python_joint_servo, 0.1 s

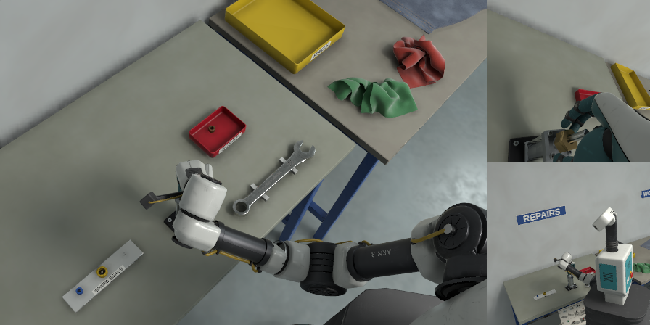R joints 25 3 92 -32 -101 59, 493 -345 151, -1 1 -100, 33 -94 -1, 35, tips 15 21 125, 24 71 126, 6 70 125, -10 40 58, -21 41 53. Torso joints 423. Base. Camera 408 134 1157, -3 -50 -86, -99 -13 11
arm.servo_j([0.430, 0.055, 1.611, -0.555, -1.756, 1.028])
arm.gripper.move(0.035)
arm.move_thumb(0.015, 0.021, 0.125)
arm.move_index(0.024, 0.071, 0.126)
arm.move_middle(0.006, 0.070, 0.125)
arm.move_ring(-0.010, 0.040, 0.058)
arm.move_little(-0.021, 0.041, 0.053)
torso.move(0.423)
base.move(0.000, 0.000, 0.000)

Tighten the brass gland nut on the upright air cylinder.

arm.servo_j([0.314, 0.173, 1.810, -0.234, -1.614, 0.628])
arm.gripper.move(0.036)
arm.move_thumb(0.015, 0.022, 0.125)
arm.move_index(0.024, 0.072, 0.126)
arm.move_middle(0.006, 0.073, 0.125)
arm.move_ring(-0.010, 0.040, 0.062)
arm.move_little(-0.022, 0.039, 0.057)
